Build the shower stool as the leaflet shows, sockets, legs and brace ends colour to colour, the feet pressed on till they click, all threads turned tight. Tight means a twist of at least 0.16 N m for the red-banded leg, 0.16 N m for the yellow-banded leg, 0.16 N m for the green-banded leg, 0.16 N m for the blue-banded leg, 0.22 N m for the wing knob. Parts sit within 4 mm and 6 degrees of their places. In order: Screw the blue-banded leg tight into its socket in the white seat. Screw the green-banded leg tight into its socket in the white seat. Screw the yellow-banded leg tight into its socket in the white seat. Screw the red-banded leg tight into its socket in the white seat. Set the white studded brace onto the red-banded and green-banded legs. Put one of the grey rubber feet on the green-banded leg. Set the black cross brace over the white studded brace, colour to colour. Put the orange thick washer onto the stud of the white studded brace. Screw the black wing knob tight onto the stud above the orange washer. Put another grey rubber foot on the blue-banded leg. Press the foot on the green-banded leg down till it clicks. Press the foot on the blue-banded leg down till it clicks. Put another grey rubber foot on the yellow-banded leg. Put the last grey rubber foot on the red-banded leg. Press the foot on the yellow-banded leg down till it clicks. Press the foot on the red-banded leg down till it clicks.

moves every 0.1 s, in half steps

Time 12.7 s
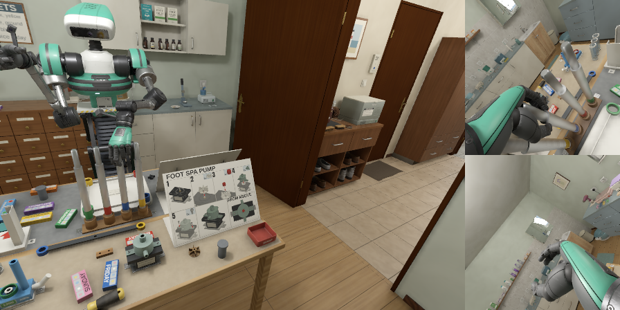C527 R331526444586483453452497413039t516520624i523574625m506574624r490540565l479539559e301609531 L398622456501600500492501600024t515475624i524436625m506436625r490460566l479461559e402585563

Rt500499500i500502500 Lt502481495i499505498m500509497r500500497l500500497
Rr500500501l500500501 Li499506498
R501502502501500504500e490500492 Li499507498r500500497
R504506502506502513500m500501500e473500477 Lt501484496r500500497l501499498
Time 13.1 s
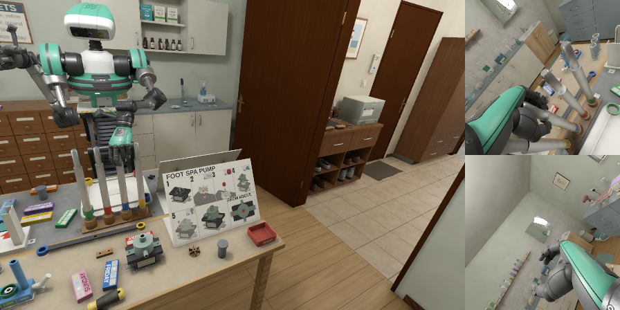C527 R332527444587486453452497413045t515517624i524577625m506577625r490540566l479539560e300610530 L398622456501600500492501600021t516472624i524436625m506437625r490460563l479461556e402585564

R507512500510502522500e453496459 Lr500500497l501499498
R510514500513504530500e439490445 Lr500500497l500499498
R513520498515504536500e431482438
R516522499516504538500e432472435 Lt500485496r500499497l500500498
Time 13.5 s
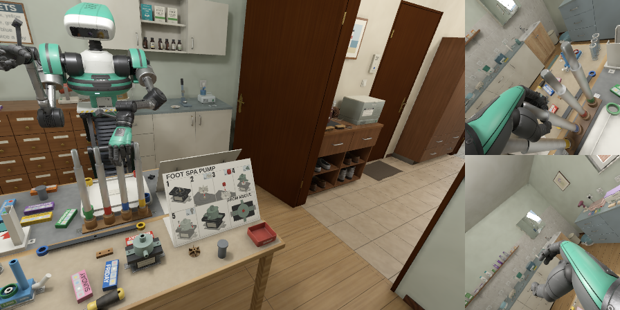C527 R333530444586505450450495414046t515517624i524577625m506577625r490540566l479539560e289608520 L398622456501600500492501600021t516472624i524436625m506437625r490460560l479459554e402585564

R518528498516504538500e446468445
R519532499516504538500e472468459 Ll500499498
R522536497516504538500
R525538498516502538500 Lm500509496r499499499l500499499
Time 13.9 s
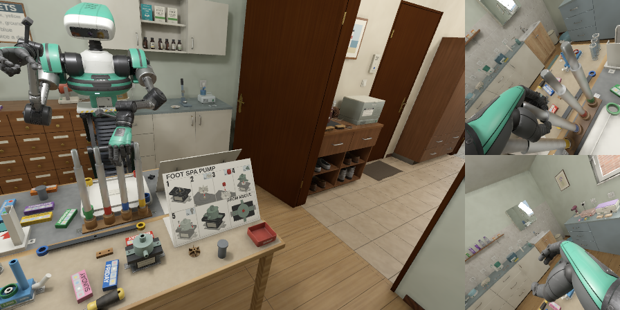C527 R338539443578537450449491414046t515517624i524577625m506578625r490540566l479539560e282602511 L398622456501600500492501600021t515472624i524436625m506437625r490459557l478458552e402585564

R529544497516502538500
R531552496516502538500
R535560495517504537500 L498490501r500499499l500500499
R539568493517504537500 L498474501
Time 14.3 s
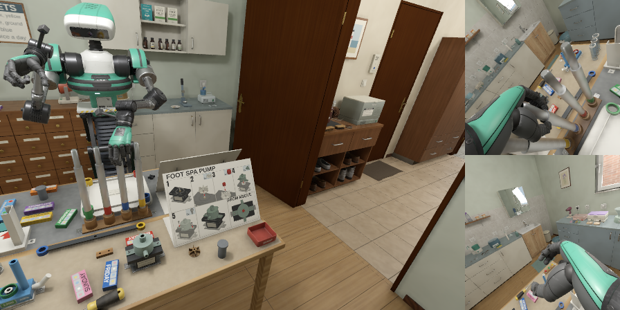C527 R344552442564561454450488414046t515517624i524577625m506578625r490540566l479539560e284597508 L398621456501600500492500600021t515472624i524436625m507437625r490458556l478458551e402585564

R544576494517502537500 L500452500
R548584492519500535500 L500436500
R550588492521500534500e512480489 L497428509t501483495r500499500
R550590492522500533500e508472483 L489430527t501481494i499508498m499510496
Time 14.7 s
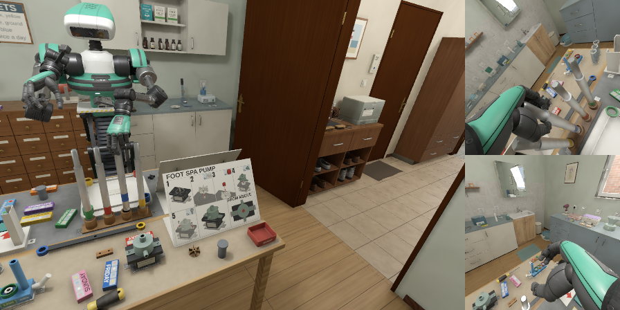C527 R352568441548579462453487413046t515517624i524577625m506578625r490540566l479539560e287595507 L398611456501600499492501600021t515472624i524436625m507437625r490457556l478458551e403581563

R545584491524500532500e514466481 L496442548t501479493i499510497m499511495
R544578494524498532500e520460479 L513462573t501478493m499512495
R540568495524498532500e523452477 L535482592e560526571
R535558495524500532500e536452485 L547494598e562524581
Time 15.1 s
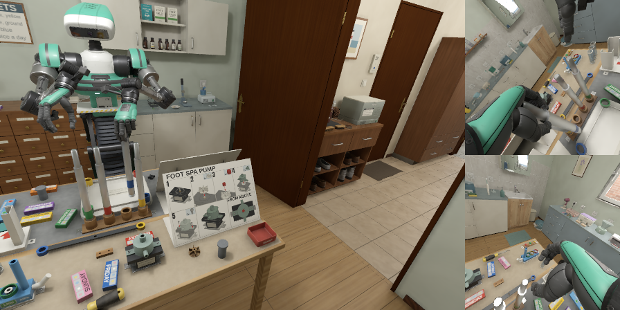C527 R360587439525595479455493411046t515517624i524577625m506578625r490540566l479539560e291586503 L401602472501600499492501600020t515472624i524436625m506437625r490457556l478458551e412584572

R533550495526500531500e551454497 L551500586501500502500
R530546494526498531500 L549506566
R524538493523498528500 L537508540
R517530493517500522500 L518504517
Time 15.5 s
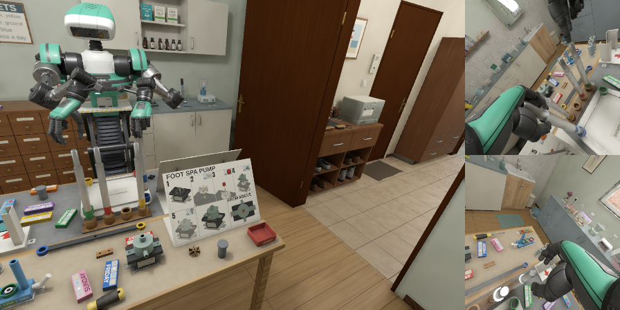C527 R366596439505600497457499410046t515517624i524577625m506578625r490540566l479539560e302577503 L410603484500600499492501600020t515472624i524436625m506438625r490457556l478458551e421587585

R509520496510500515500 L502500503
R503510498504500507500
L498498501
R498498501500500500500
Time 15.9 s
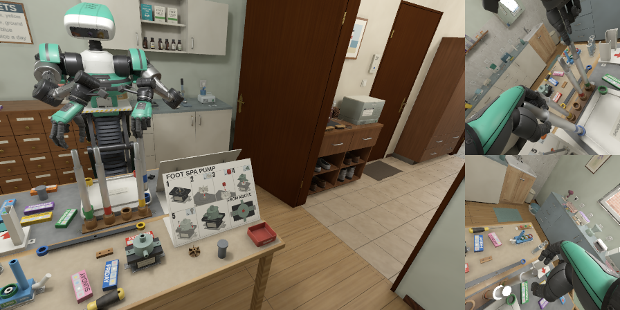C527 R366598439500600500457500410046t515517624i524577625m506578625r490540566l479539560e307573504 L410603484500600499492501600020t515472624i524436625m506438625r490457556l478458551e421587585

hold
R499506498
R498518497
R495536496
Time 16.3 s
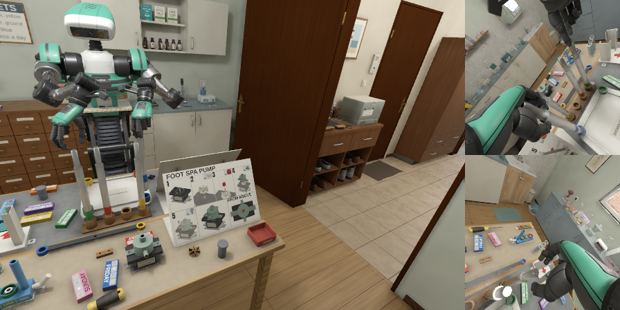C527 R366600438500600500457500410046t515517624i524577625m506578625r490540566l479539560e307573504 L410603484500600499492501600020t515472624i524436625m506438625r490457556l478458551e421587585

R496548498
R497556499
R498560501
R500560500
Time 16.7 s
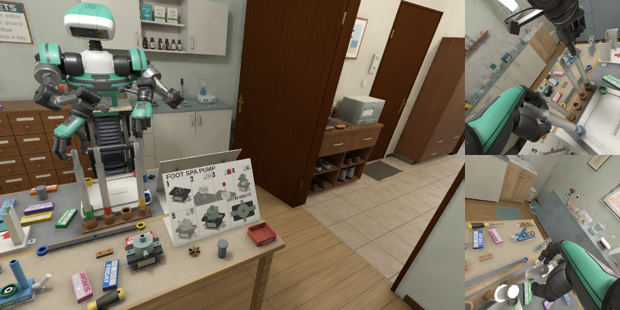C527 R366610438500600500457500410046t515517624i524577625m506578625r490540566l479539560e305579506 L410603484500600499492501600020t515472624i524436625m506438625r490457556l478458551e421587585

R500560500
R500554500
R498546501
R500530500
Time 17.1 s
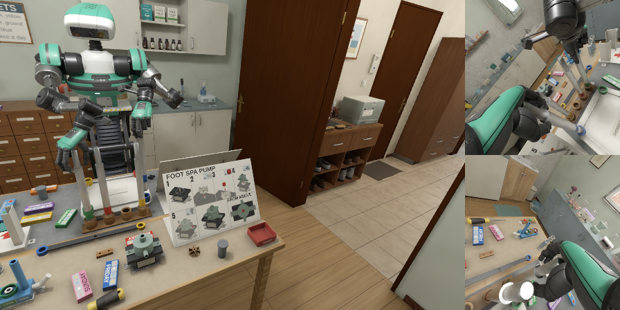C527 R365623438500600500457500410046t515517624i524577625m506578625r490540566l479539560e305583507 L410603484500600499492501600020t515472624i524436625m506438625r490457556l478458551e421587585

hold
hold
hold
hold
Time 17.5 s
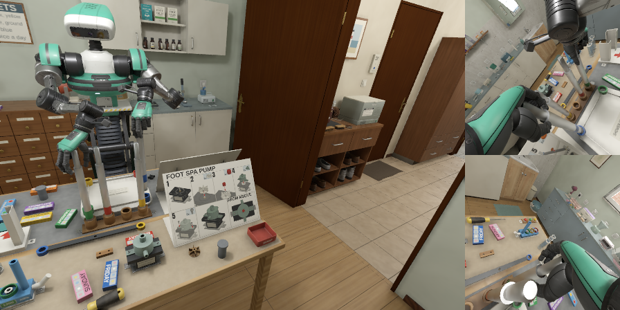C527 R366624438500600500457500410046t515517624i524577625m506578625r490540566l479539560e305583508 L410603484500600499492501600020t515472624i524436625m506438625r490457556l478458551e421587585

hold
R498498501
hold
R498498501
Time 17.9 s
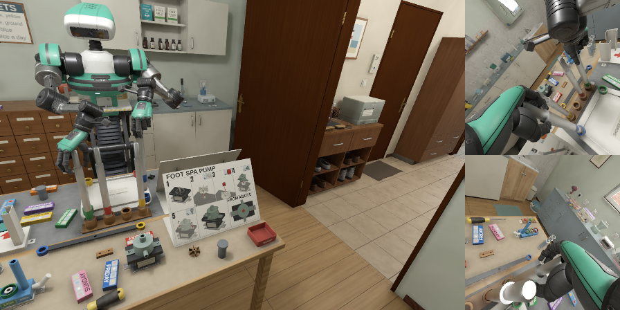C527 R365623438500600500457500410046t515517624i524577625m506578625r490540566l479539560e305583508 L410603484500600499492501600020t515472624i524436625m506438625r490457556l478458551e421587585

hold
hold
Rt500503500i500498500m500497500
Rt500505500i500495500m500495500
Rm500495500
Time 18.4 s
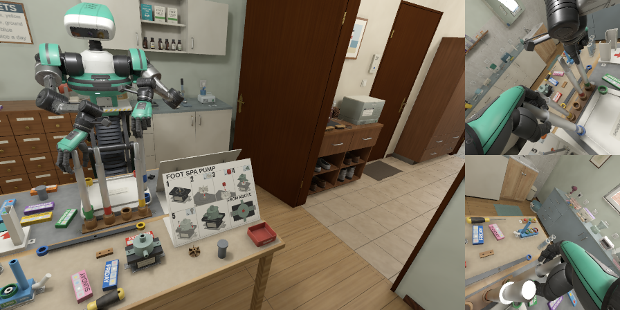C527 R365623438500600500457500410039t515520624i524574625m506574625r490540566l479539560e305583508 L410603484500600499492501600020t515472624i524436625m506438625r490457556l478458551e421587585

Rt500504500i500495500m500495500
Rt500503500i500496500m500495500
Rt500503500i500495500m500495500
Rt499503500i500496500m500495500
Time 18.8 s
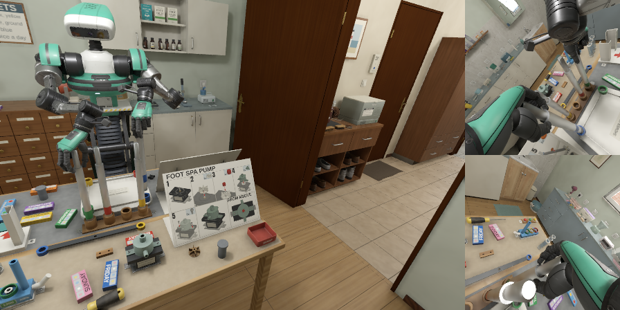C527 R365623438500600500457500410029t516524624i524568625m506568625r490540566l479539560e305583508 L410603484500600499492501600020t515472624i524436625m506438625r490457556l478458551e421587585

Rt499503500i500496500m500495500
Rt500504500i500495500m500495500
Rt500504500i500495500m500495500 Li498511497
Rt500499500i500498500m500497500
